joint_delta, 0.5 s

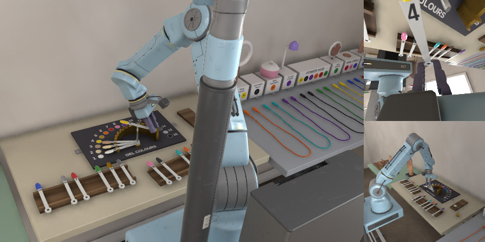R joints 21 40 35 110 -61 81 -28, 472 -24 929, -36 -31 -88, 66 -75 0, 17. Torso joints 524. Base. Camera -444 513 1679, 68 -48 -56, -53 -84 8

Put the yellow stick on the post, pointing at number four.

R429554475381431551369483 B500500500
